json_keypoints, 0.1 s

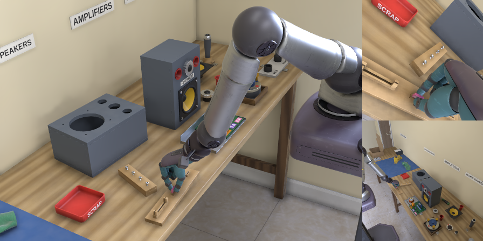R 443 224 834, 0 0 -100, 100 1 0, 0, tips 15 38 125, 16 56 126, 7 44 74, -10 40 66, -21 39 60. Base. Camera -136 1123 1691, 45 -73 -51, -86 -50 -3
{"arm": {"points": [443.4, 224.5, 954.0, 433.4, 224.3, 834.0, 453.4, 224.5, 834.0], "thumb": [15.0, 37.7, 124.8], "index": [16.1, 56.2, 125.9], "middle": [6.5, 43.7, 74.1], "ring": [-9.7, 39.8, 65.8], "little": [-21.3, 38.9, 59.8]}, "base": [0.0, 0.0, 0.000]}

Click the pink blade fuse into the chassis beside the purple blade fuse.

{"arm": {"points": [443.3, 224.5, 954.0, 433.3, 224.3, 834.0, 453.5, 224.5, 834.0], "thumb": [15.5, 48.3, 121.3], "index": [17.5, 46.0, 122.4], "middle": [6.6, 43.7, 72.1], "ring": [-9.7, 40.3, 63.8], "little": [-20.8, 39.3, 57.8]}, "base": [0.0, -0.1, 0.000]}
